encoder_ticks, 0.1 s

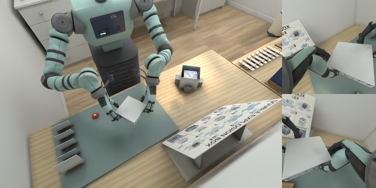R joints 50 40 -31 105 65 -92 102, 573 -120 148, 7 45 -89, 97 -24 -5, 40, tips 13 13 105, 18 66 105, 3 66 105. L joints 55 16 -23 88 61 -94 77, 591 3 147, -7 -45 -89, -100 6 4, 40, tips 12 -13 105, 18 -66 105, 3 -66 105. Torso joints 240. Base. Camera 942 -114 740, -57 18 -80, 38 92 -7
2616,2505,1693,3245,2791,997,3204,40,13,13,105,18,66,105,3,66,105,2672,2225,1784,3050,2737,977,2927,40,12,-13,105,18,-66,105,3,-66,105,240,0,0,2048

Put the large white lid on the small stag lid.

2616,2504,1693,3245,2789,997,3207,26,18,17,104,18,63,104,3,66,105,2672,2223,1783,3050,2736,978,2928,37,15,-15,105,18,-62,106,4,-66,105,240,-2,6,2052
